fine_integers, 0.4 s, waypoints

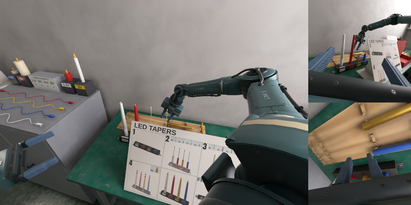R 494 -465 115, 28 21 -94, -86 -39 -34, 34. L 512 41 261, -5 -100 7, -100 5 -5, 110. Base. Head -39 34. Camera 98 -56 614, 64 -52 -56, -63 -78 0
49428,-46535,11472,-23679,15035,-1736,3360,51159,4104,26052,10962,-12122,12441,11000,0,0,0,-6839,6000

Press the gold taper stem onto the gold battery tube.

48474,-48808,9815,-19286,19915,43,3360,51130,4088,26048,10961,-12122,12438,11000,1,-5,3,-6834,6001
